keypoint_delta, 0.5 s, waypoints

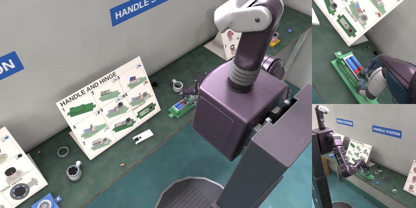R 153 979 809, 0 100 0, -84 0 55, 7, tips 14 25 90, 15 54 92, 5 36 62, -8 34 56, -18 33 50. Base. Camera 1025, 0 78 63, 100 0 0

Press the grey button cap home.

R502518498499500502499500502t500500500i499501500m500500499r500500500l500500500 B500500500
